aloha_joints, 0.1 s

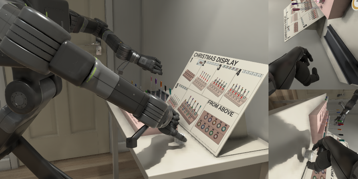R joints 80 45 -116 82 -2 24 8, 543 -151 29, 70 31 -64, -40 92 0, 26, tips 15 18 125, 15 76 126, 6 44 74, -10 40 66, -21 39 59. L joints 63 80 -93 126 -10 -45 28, 462 365 128, 64 55 -54, -66 75 -1, 12, tips 18 -28 106, 18 -66 107, 6 -43 74, -10 -41 66, -21 -39 60. Torso joints 304. Base. Camera 488 -840 367, -13 96 -26, 99 13 0
[1.103, 1.405, -1.630, 2.198, -0.173, -0.787, 0.497, 0.12, 0.018, -0.028, 0.106, 0.018, -0.066, 0.107, 0.006, -0.043, 0.074, -0.010, -0.041, 0.066, -0.021, -0.039, 0.060, 1.390, 0.793, -2.026, 1.423, -0.032, 0.424, 0.143, 0.27, 0.015, 0.018, 0.125, 0.015, 0.076, 0.126, 0.006, 0.044, 0.074, -0.010, 0.040, 0.066, -0.021, 0.039, 0.059, 0.304, 0.000, 0.000, 0.000]

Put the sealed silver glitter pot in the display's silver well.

[1.103, 1.406, -1.630, 2.198, -0.175, -0.786, 0.498, 0.12, 0.018, -0.028, 0.106, 0.018, -0.065, 0.107, 0.006, -0.044, 0.074, -0.010, -0.041, 0.066, -0.021, -0.039, 0.059, 1.380, 0.789, -2.020, 1.414, -0.031, 0.426, 0.138, 0.26, 0.015, 0.019, 0.125, 0.015, 0.075, 0.126, 0.006, 0.044, 0.075, -0.010, 0.040, 0.066, -0.021, 0.039, 0.059, 0.304, 0.000, 0.000, 0.000]
